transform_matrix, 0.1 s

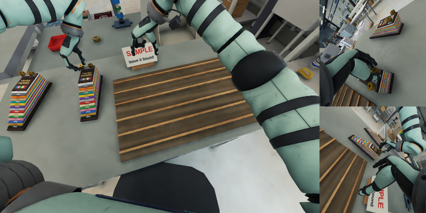R 545 133 152, 0 0 -100, -16 99 0, 50, tips 13 -3 104, 12 82 105, 5 36 62. L 516 422 91, 0 0 -100, 93 -38 0, 21, tips 13 -22 104, 20 -56 105, 5 -57 105. Base. Head 9 49. Camera 179 14 424, 48 10 -87, 15 -99 -3
right matrix: -0.987 -0.162 0.002 0.545 -0.162 0.987 0.000 0.133 -0.002 0.000 -1.000 0.152; gripper: 0.050; thumb: 0.013 -0.003 0.104; index: 0.012 0.082 0.105; middle: 0.005 0.036 0.062
left matrix: 0.375 0.927 -0.002 0.516 0.927 -0.375 -0.004 0.422 -0.004 0.000 -1.000 0.091; gripper: 0.021; thumb: 0.013 -0.022 0.104; index: 0.020 -0.056 0.105; middle: 0.005 -0.057 0.105
base: 0.000 0.000 0.000
head: 0.151 0.849

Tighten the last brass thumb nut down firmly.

right matrix: -0.987 -0.162 0.001 0.545 -0.162 0.987 0.000 0.133 -0.001 0.000 -1.000 0.152; thumb: 0.012 -0.003 0.104; index: 0.012 0.081 0.105; middle: 0.005 0.037 0.062
left matrix: 0.292 0.956 -0.003 0.517 0.956 -0.292 -0.005 0.422 -0.006 -0.001 -1.000 0.097; gripper: 0.022; middle: 0.006 -0.057 0.105
